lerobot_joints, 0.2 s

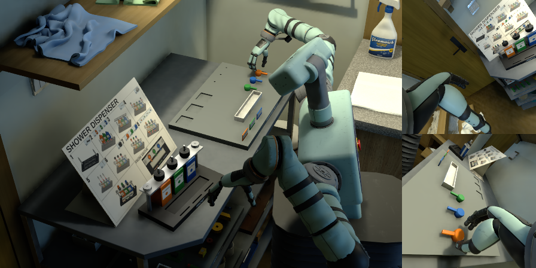R joints 149 131 -140 57 162 -105 -57, 305 -678 60, -1 0 -100, 74 68 0, 34, tips 13 16 105, 20 62 105, 5 62 105. L joints 130 131 -62 128 156 -120 72, 301 382 316, 0 0 -100, -100 0 0, 81, tips 13 10 103, 18 -89 104, 3 -90 105. Torso joints 158. Base. Camera 203 1411 1329, 13 -78 -61, -99 -15 -2
{"right_j1.pos": 148.8, "right_j2.pos": 130.9, "right_j3.pos": -140.1, "right_j4.pos": 57.0, "right_j5.pos": 161.5, "right_j6.pos": -105.0, "right_j7.pos": -56.8, "right_grip.pos": 42, "right_thumb_x.pos": 12.9, "right_thumb_y.pos": 16.1, "right_thumb_z.pos": 104.7, "right_index_x.pos": 19.8, "right_index_y.pos": 62.5, "right_index_z.pos": 105.3, "right_middle_x.pos": 5.1, "right_middle_y.pos": 62.4, "right_middle_z.pos": 105.1, "left_j1.pos": 130.3, "left_j2.pos": 131.3, "left_j3.pos": -62.3, "left_j4.pos": 127.9, "left_j5.pos": 155.8, "left_j6.pos": -120.1, "left_j7.pos": 72.3, "left_grip.pos": 100, "left_thumb_x.pos": 12.7, "left_thumb_y.pos": 10.3, "left_thumb_z.pos": 103.3, "left_index_x.pos": 17.8, "left_index_y.pos": -89.0, "left_index_z.pos": 104.3, "left_middle_x.pos": 3.4, "left_middle_y.pos": -89.5, "left_middle_z.pos": 105.2, "t1.pos": 158.5, "forward.pos": 0.0, "left.pos": 0.0, "turn_left.pos": 0.0}

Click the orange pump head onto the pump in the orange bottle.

{"right_j1.pos": 149.1, "right_j2.pos": 131.2, "right_j3.pos": -140.4, "right_j4.pos": 57.4, "right_j5.pos": 161.1, "right_j6.pos": -104.5, "right_j7.pos": -57.3, "right_grip.pos": 42, "right_thumb_x.pos": 12.9, "right_thumb_y.pos": 15.5, "right_thumb_z.pos": 104.0, "right_index_x.pos": 19.9, "right_index_y.pos": 63.3, "right_index_z.pos": 105.3, "right_middle_x.pos": 5.1, "right_middle_y.pos": 62.6, "right_middle_z.pos": 105.2, "left_j1.pos": 130.3, "left_j2.pos": 131.3, "left_j3.pos": -62.3, "left_j4.pos": 127.9, "left_j5.pos": 155.8, "left_j6.pos": -120.1, "left_j7.pos": 72.3, "left_grip.pos": 100, "left_thumb_x.pos": 12.7, "left_thumb_y.pos": 10.3, "left_thumb_z.pos": 103.3, "left_index_x.pos": 17.8, "left_index_y.pos": -89.0, "left_index_z.pos": 104.3, "left_middle_x.pos": 3.4, "left_middle_y.pos": -89.5, "left_middle_z.pos": 105.2, "t1.pos": 158.5, "forward.pos": 0.0, "left.pos": 0.0, "turn_left.pos": 0.0}
